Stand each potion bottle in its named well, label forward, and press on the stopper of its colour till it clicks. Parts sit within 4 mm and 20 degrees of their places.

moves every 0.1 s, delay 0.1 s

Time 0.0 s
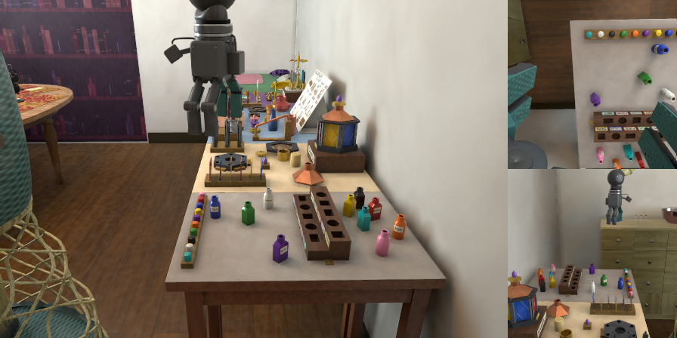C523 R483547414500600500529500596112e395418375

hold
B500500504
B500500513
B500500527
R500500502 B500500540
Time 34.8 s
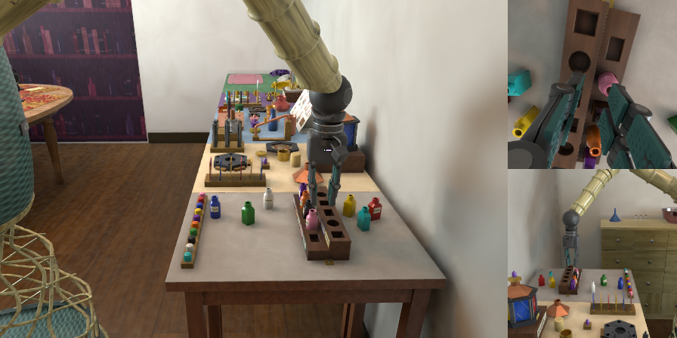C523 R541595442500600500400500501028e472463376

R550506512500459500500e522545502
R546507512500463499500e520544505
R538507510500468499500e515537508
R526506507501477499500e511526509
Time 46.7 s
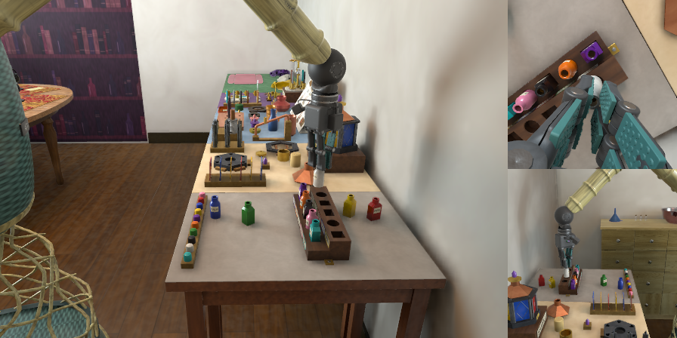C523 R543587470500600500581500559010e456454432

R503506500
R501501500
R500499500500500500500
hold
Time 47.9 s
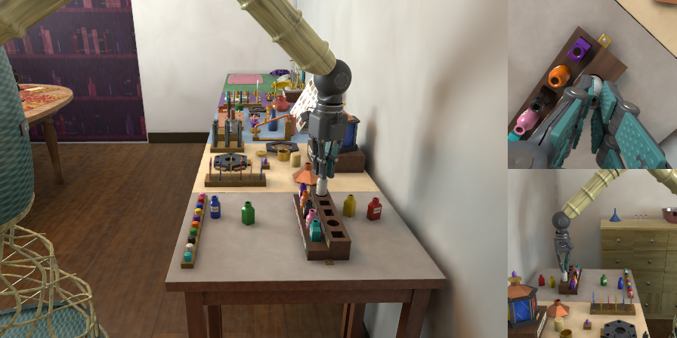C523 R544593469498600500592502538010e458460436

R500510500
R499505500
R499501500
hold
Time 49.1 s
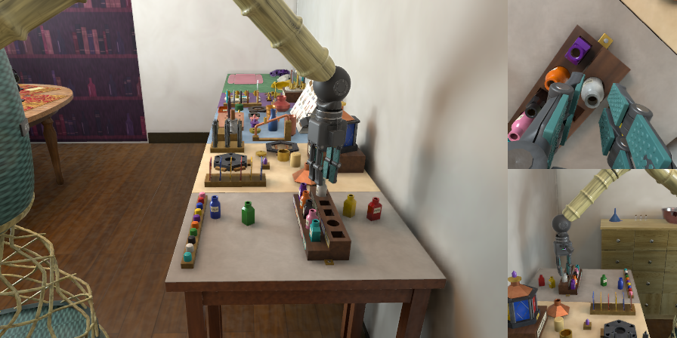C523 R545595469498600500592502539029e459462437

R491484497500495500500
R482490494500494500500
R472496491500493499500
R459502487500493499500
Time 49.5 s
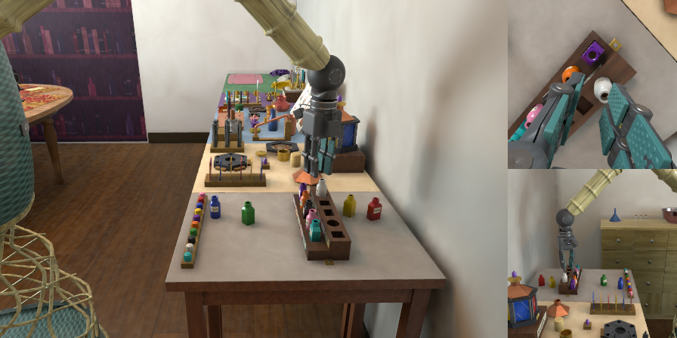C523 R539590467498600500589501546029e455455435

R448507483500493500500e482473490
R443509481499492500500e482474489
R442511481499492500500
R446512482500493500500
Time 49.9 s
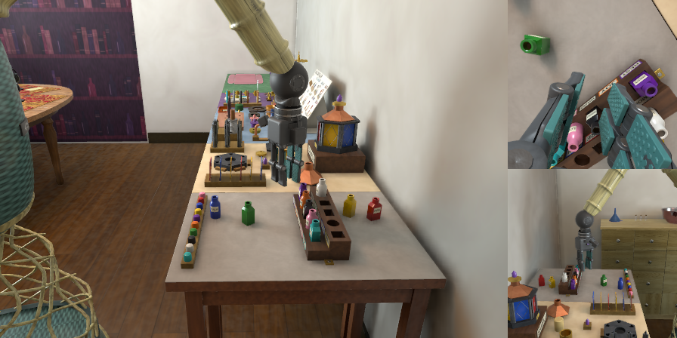C523 R516593460500600500583500556029e447444431

R454512485500494501500
R466511489500495501500
R478510493500497501500
R489507496500498500500
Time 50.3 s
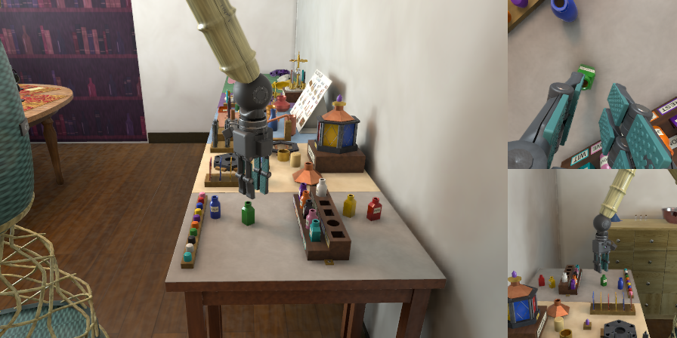C523 R498598454500600500578500563029e442437429

R496503499
R499500500
hold
hold
R499507500
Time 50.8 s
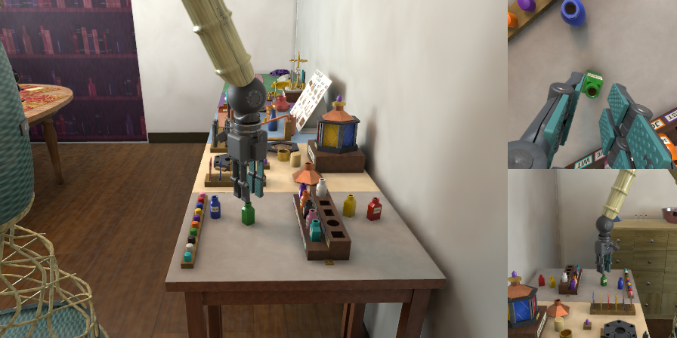C523 R496599454500600500577500564029e442437428

R499513500
R499514500
R500511500
R500506500
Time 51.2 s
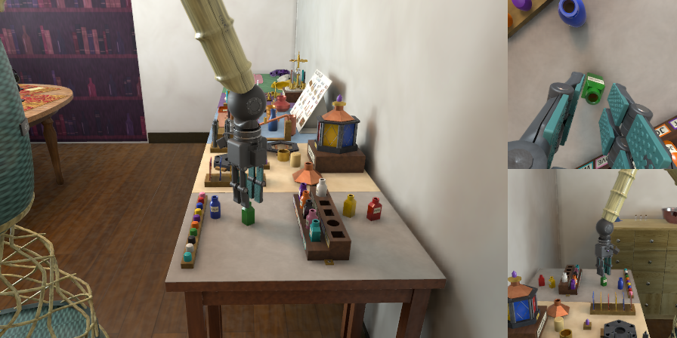C523 R496604454500600500577500564029e444440430

hold
hold
hold
R499499500500500500471
hold
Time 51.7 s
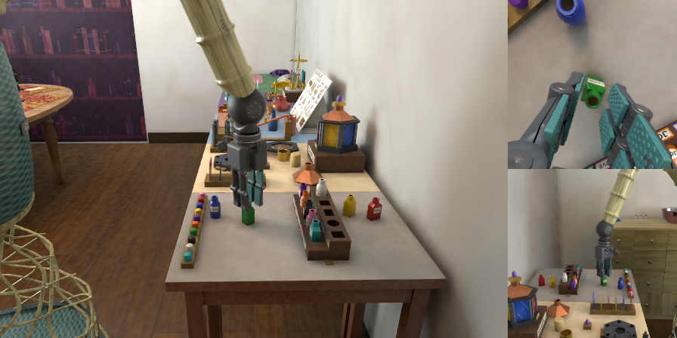C523 R496605454500600500577500564029e445441430

R500500500
hold
hold
hold
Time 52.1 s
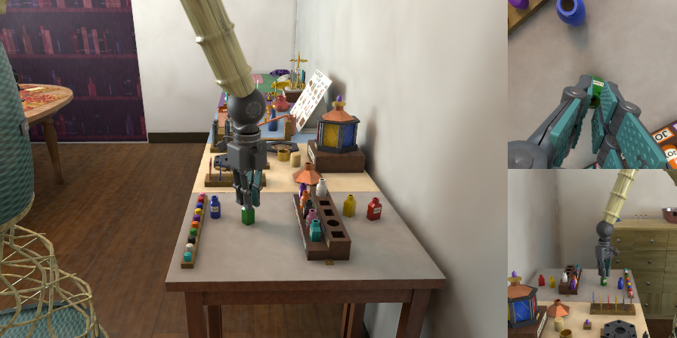C523 R496605454500600500577500564011e445441430

R500496500
R502489501
R507482501500498500500
R515477501500495500500
R526475502500490500500
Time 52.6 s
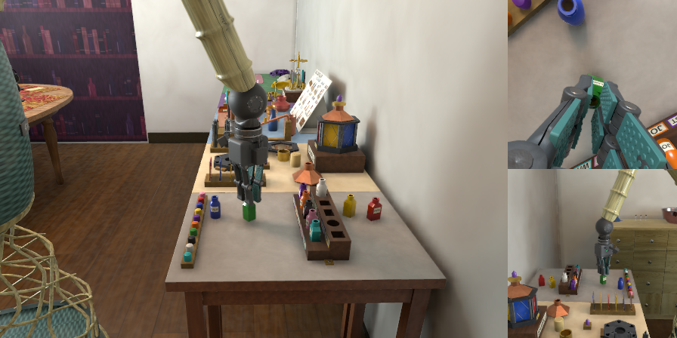C523 R497601454500600500576500565011e443439429

R537475503499484501500
R545476504499478501500e517505474
R551478505500473500500e523511470
R553482505501470499500
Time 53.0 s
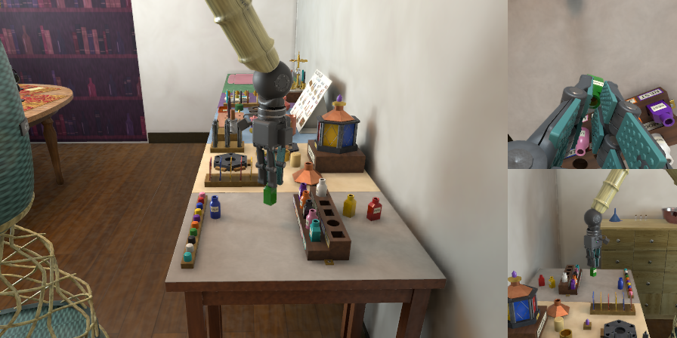C523 R512590455499600499559501580011e447438421

R553487504500470499500
R548494504500472499500
R540502504500475500500
R529509503500480500500
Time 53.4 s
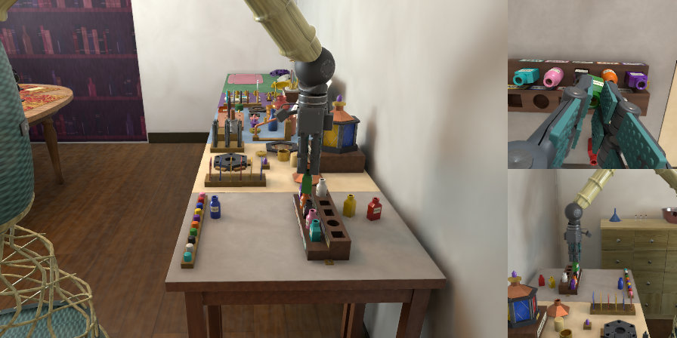C523 R535584457500600499519501598011e458447410

R519515502500487499500
R510513502500493499500
R503506501
hold
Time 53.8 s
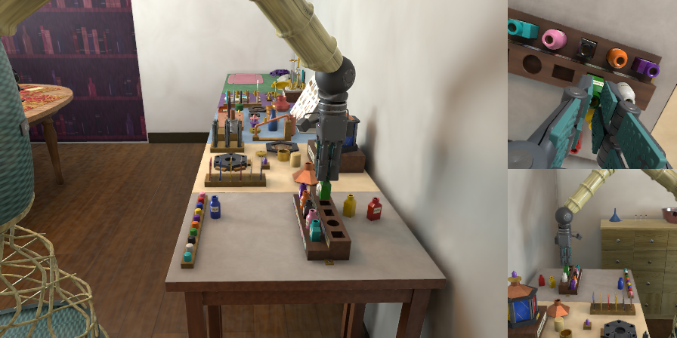C523 R545589458500600499498501600011e466456408

R499500500
hold
hold
R500503501501501500500
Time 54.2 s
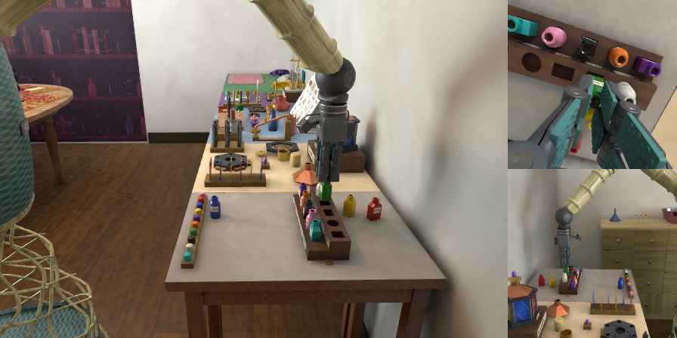C523 R545590458500600499497501600011e466456408

R500506501
R500510500500501500500
R499512500
R499511500
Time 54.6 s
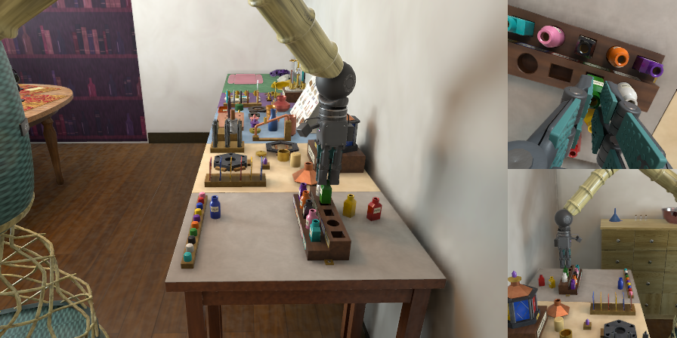C523 R545592458500600500499500600011e467458408

R500509500
R500505500
hold
hold
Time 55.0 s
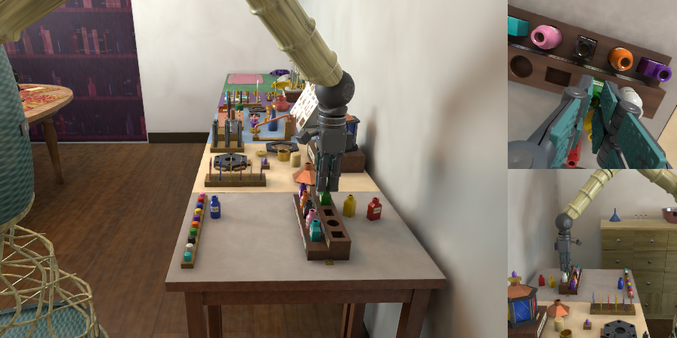C523 R545596458500600500499500600011e468460409

R500501500500500500517
hold
hold
hold
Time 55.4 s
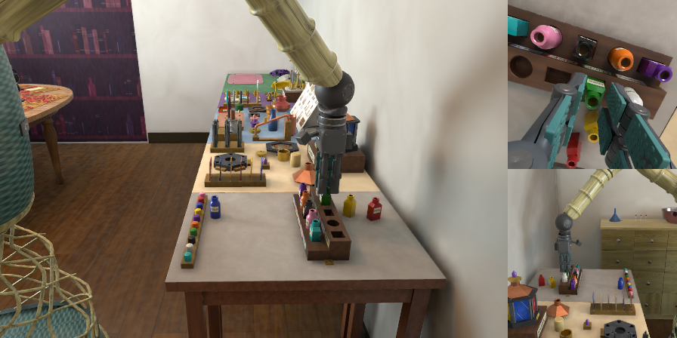C523 R545597458500600500499500600029e468460409

R499494501500498500500
R499487501500495500500e498494492
R502483500500490500500
R508486500500483500500
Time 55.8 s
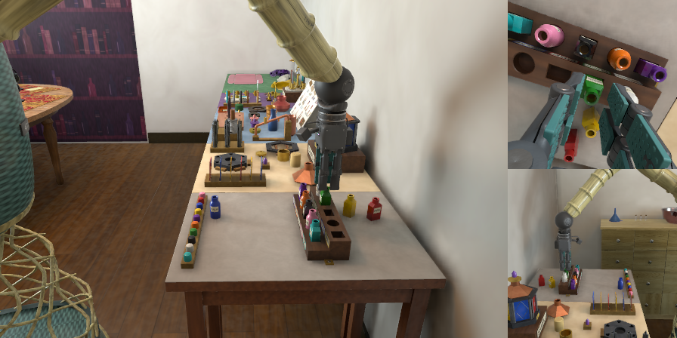C523 R545593458500600500493500600028e468459408

R517493501500477500500
R527500501500472500500
R537507502500470500500
R546511503500470500500
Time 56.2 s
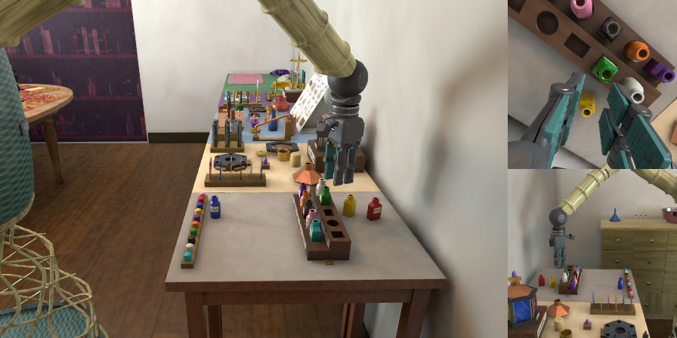C523 R554591458500600500458500591028e471463402

R548513503500472500500
R542514502500475500500
R531514502501480499500
R520512502501487499500
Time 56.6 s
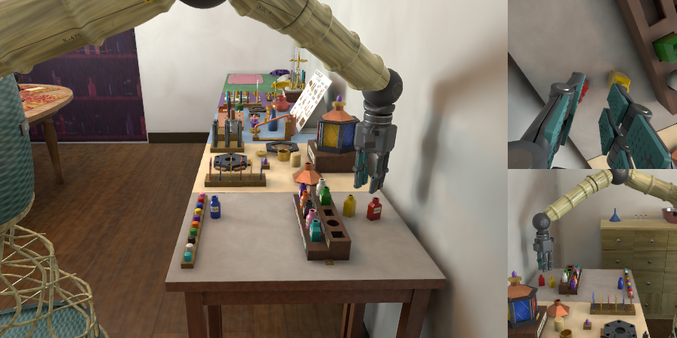C523 R573596459499600500426499567028e481483402

R511508501500493499500
R504503501500497499500
hold
hold
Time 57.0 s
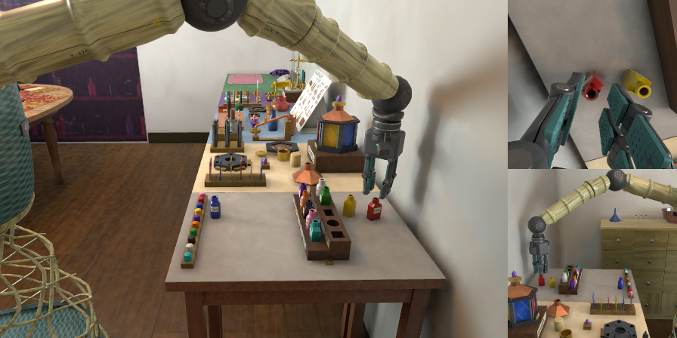C523 R577600459500600500419500559028e484492403

hold
R501506500
R501511500
R501513500
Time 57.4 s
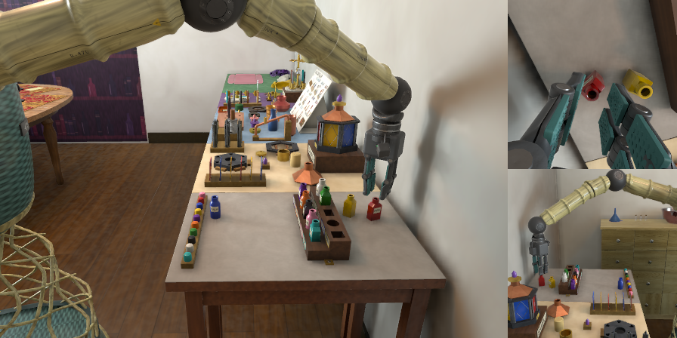C523 R577601459500600500420500559028e484492403

R500510500
R499505500
hold
hold
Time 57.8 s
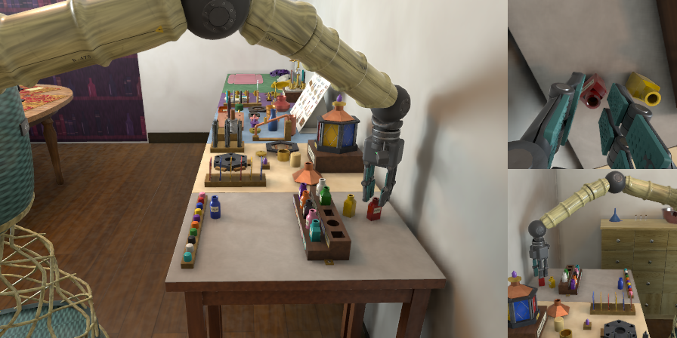C523 R578605459500600500420500559028e484495404

hold
R500500500
R500500500500500500472
hold
hold
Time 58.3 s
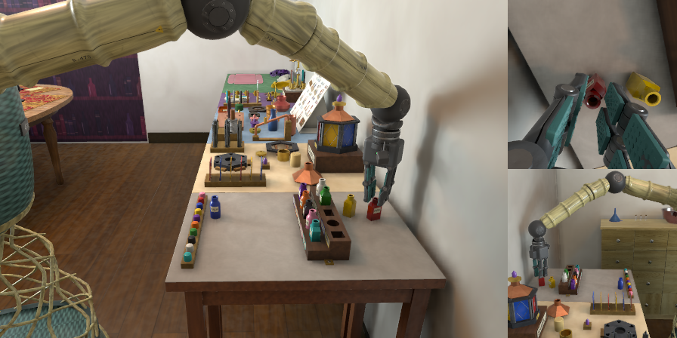C523 R578605459500600500420500559013e484495404

hold
R500496500e500499496
R499491500
R496485499500503500500
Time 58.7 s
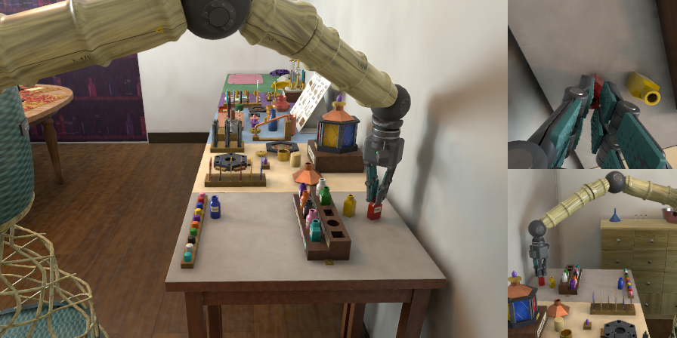C523 R578604459500600500420500559010e485495403

R492482498500507500500
R488480495500514500500
R484480493500524500500
R480481492500533500500
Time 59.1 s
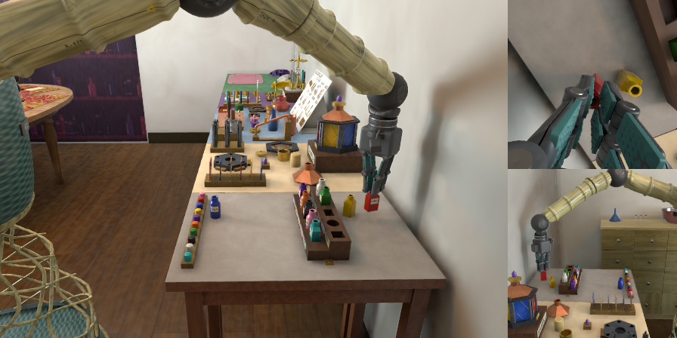C523 R574596457501600501430500572010e482487401

R476483491500539500500
R476486490500542501500e484467503
R476490489500543501500e484470505
R476494490500543501500e483472510
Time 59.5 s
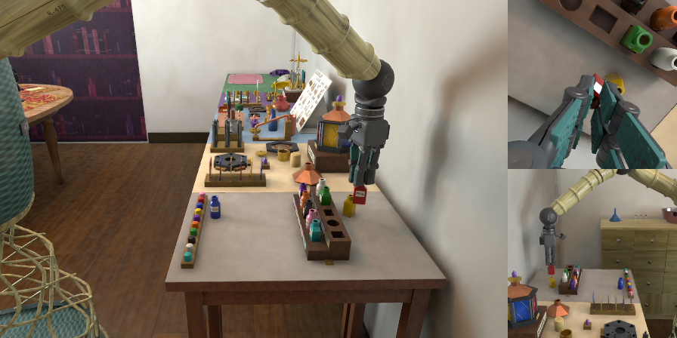C523 R564590453501600501482499598010e476471402

R475495491499543500500e482473514
R475497491499543500500e482476516
R476499490500543500500e482478518
R479501491500540501500
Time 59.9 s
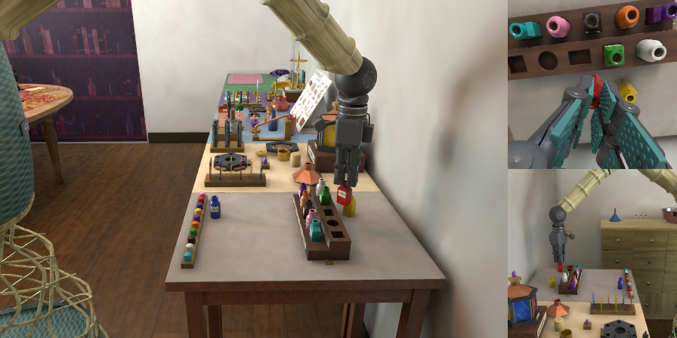C523 R553589449501600500546500589010e468459407

R482500492500536501500
R487501494500528500500
R492501497500519500500
R495501499500510500500
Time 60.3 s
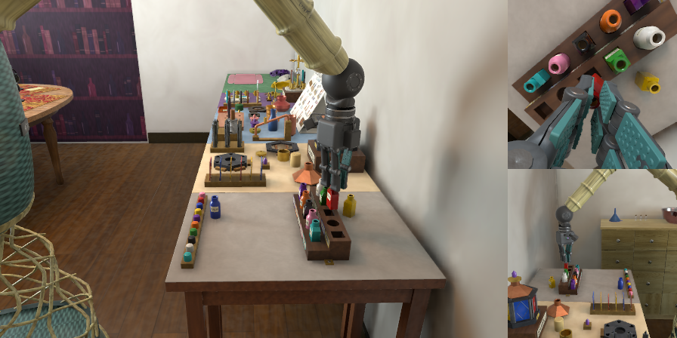C523 R546589446500600500582500557010e462452414

hold
R499499500
R500499500500500500500
R500500500
R499502500500502500500
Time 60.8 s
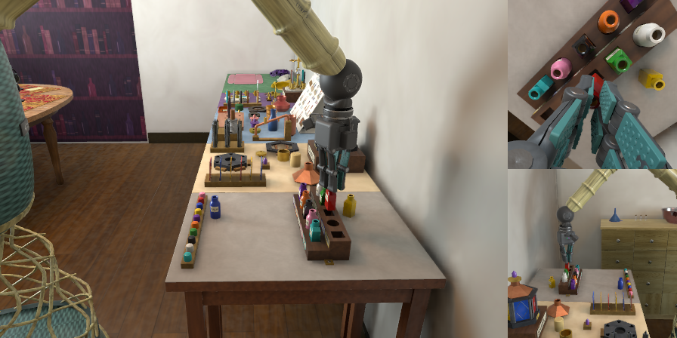C523 R545589446500600500585500552010e460452416

R499505501500504500500
R499508501500505500500
R499511500
R499512500
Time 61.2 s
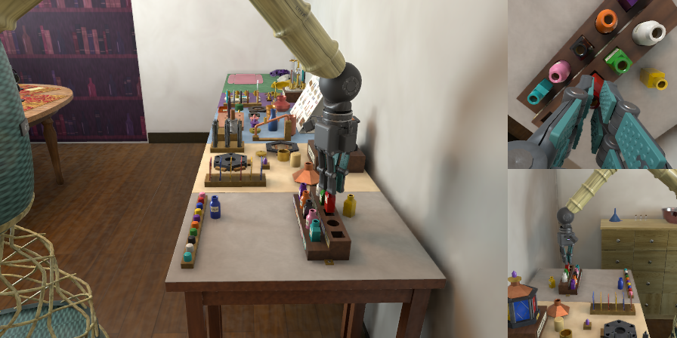C523 R545592446500600500588500548010e461453417

R500511500
R500508500
hold
hold
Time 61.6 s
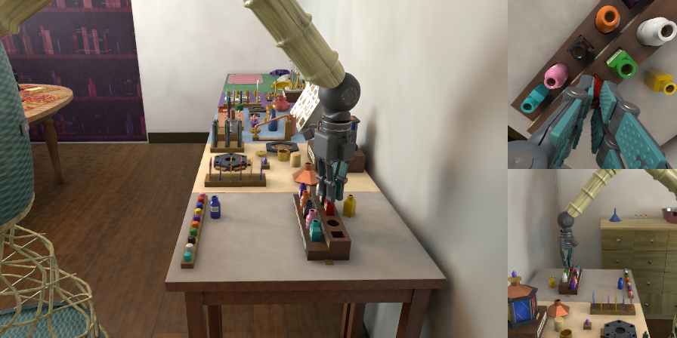C523 R545596446500600500588500547010e463456418

hold
hold
R500500500500500500519
hold
hold
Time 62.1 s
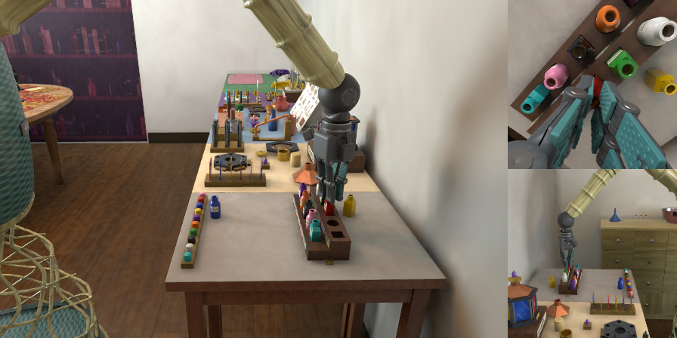C523 R545596446500600500588500547015e463456418

hold
R500495501500498500500
R500487501500495500500
R497483501500490500500
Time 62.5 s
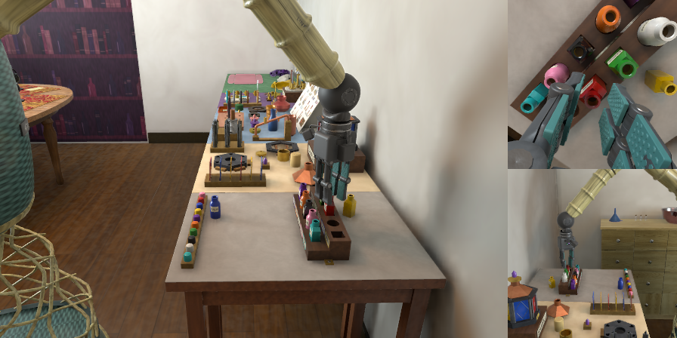C523 R545596446500600500588500548029e463455418

R492484501500484500500
R483489503500479500500
R473494506500475500500
R461499509499472500500e490483487
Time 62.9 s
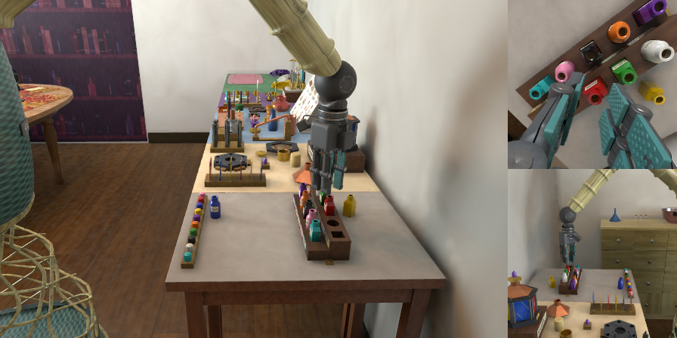C523 R541590447500600500575500567029e460450414

R452503511499471501500e488483489
R446505512500472501500
R443507513500472501500
R442508514500471501500
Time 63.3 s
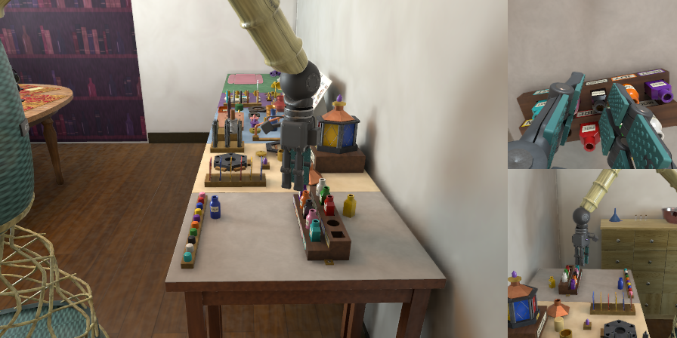C523 R522591451500600500540500592029e454442410

R443509513500472501500
R444509513500472501500
R444509513500472501500e491492504
R449509511500473501500e493494505
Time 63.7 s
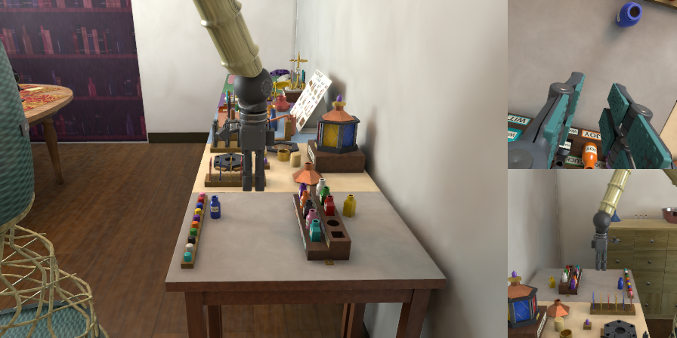C523 R497594457500600500498500600029e448437411

R458509509500476500500e494496506
R468508508500482500500
R479506505500488501500
R489504502500493501500
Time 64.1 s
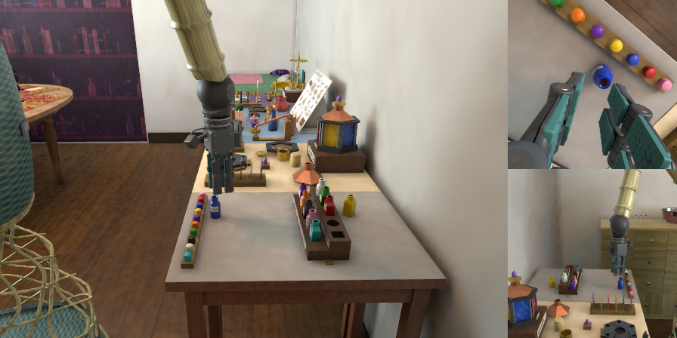C523 R478598461501600500463501593029e445435415

hold
hold
hold
R500506501
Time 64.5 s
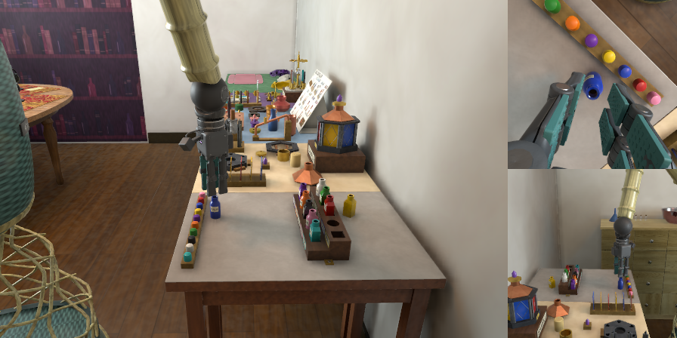C523 R475599462500600500457500590029e445435416

R500513501
R500514500
R500510499
R500505500
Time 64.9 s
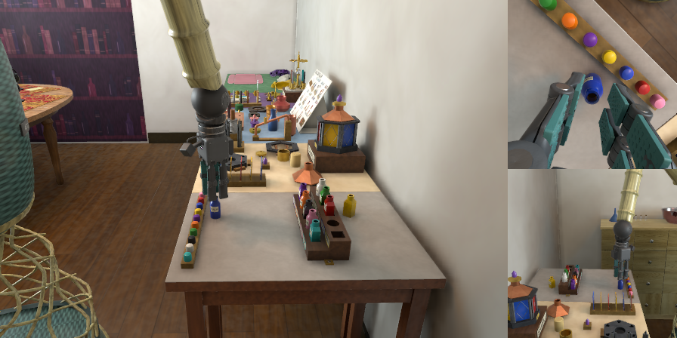C523 R475603462500600500457500590029e447437418

hold
hold
hold
R499500499500500500471
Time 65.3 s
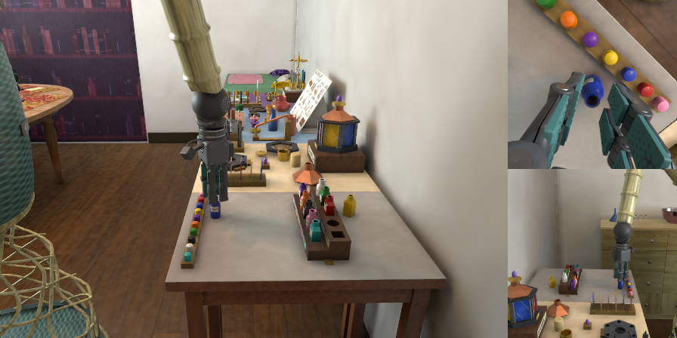C523 R475605462500600500457500590029e447438419

hold
R500499500
hold
hold
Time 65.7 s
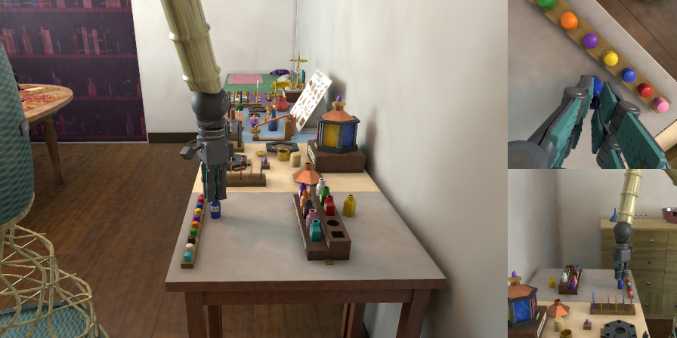C523 R475605462500600500457500590010e447438419

R501495500
R503490499500501500500
R511486496500504500500
R520484492500508500500
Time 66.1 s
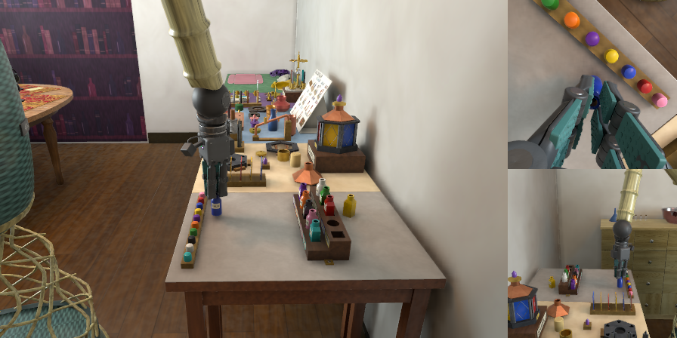C523 R476602461500600500458500591010e447437418

R531482487500515500500
R540481484500522500500
R547481481500527500500
R551482480500531500500e505501486
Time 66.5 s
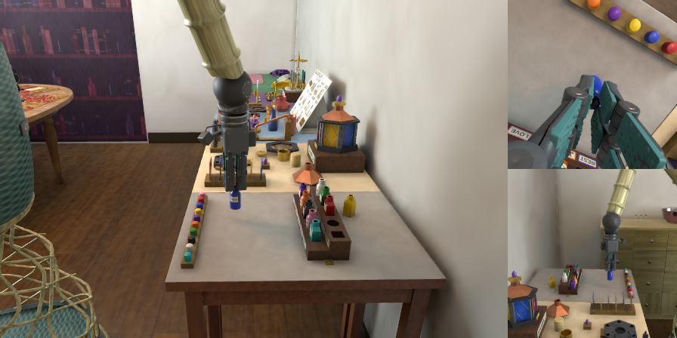C523 R491594455500600500484500599010e447435409

R553483479500533499500e505503490
R553484479500533499500
R552485480500532499500
R552487480499532499500
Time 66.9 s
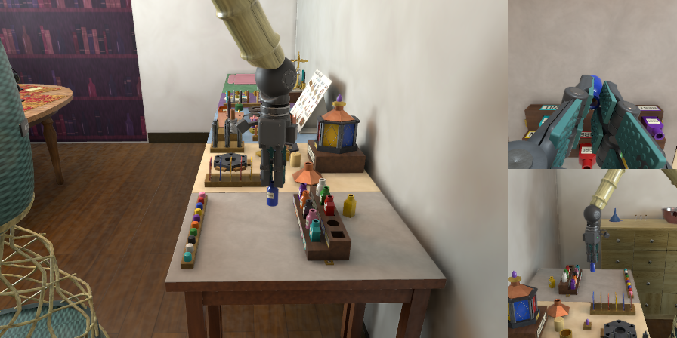C523 R514587446499600501532500595010e450437404

R552491480499533499500
R550495480500532499500
R543501483500529499500e515517506
R535507486500525499500
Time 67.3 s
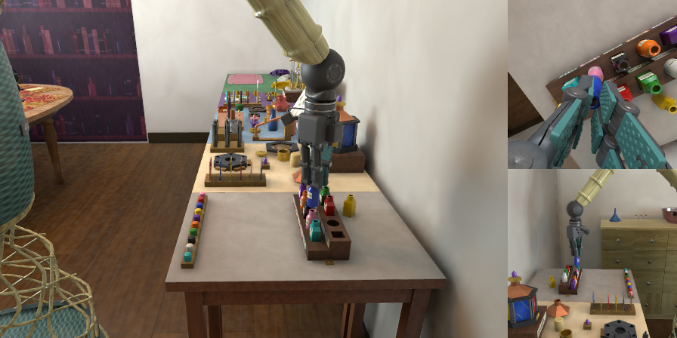C523 R536584437499600500573500568010e454442406

R524513491499518499500
R514516495500511499500
R505511498
R501503499
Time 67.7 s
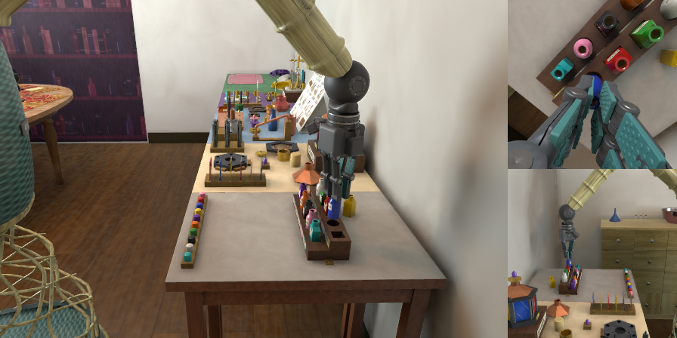C523 R545589434500600500587500549010e460449409

hold
hold
hold
hold
R499503501
